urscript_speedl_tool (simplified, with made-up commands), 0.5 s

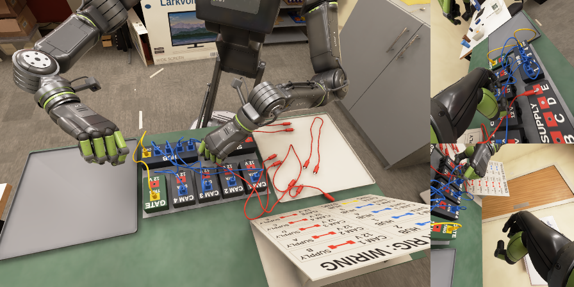R -205 386 197, 11 78 -62, 93 -31 -22, 11, tips 17 29 106, 17 66 108, 6 44 74, -10 40 66, -21 39 60. L 28 509 311, -1 100 3, 91 0 42, 13, tips 17 -27 106, 18 -67 107, 6 -43 74, -10 -40 66, -21 -39 59. Base. Camera 625, 4 82 56, 100 -5 0

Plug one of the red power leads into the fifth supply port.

right: speedl(in_tool([0.000, 0.001, 0.000, 0.00, 0.00, 0.00]), a=5)
right: rq_move(225)
right: set_thumb([0.000, 0.000, 0.000])
right: set_index([0.000, 0.000, 0.000])
right: set_middle([0.000, 0.000, 0.000])
right: set_ring([0.000, 0.000, 0.000])
right: set_little([0.000, 0.000, 0.000])
left: speedl(in_tool([0.039, 0.014, 0.006, 0.00, -0.05, 0.44]), a=5)
left: rq_move(221)
left: set_thumb([0.000, 0.000, 0.000])
left: set_index([0.000, 0.000, 0.000])
left: set_middle([0.000, 0.000, 0.000])
left: set_ring([0.000, 0.000, 0.000])
left: set_little([0.000, 0.000, 0.000])
set_base([0.000, 0.000, 0.000])
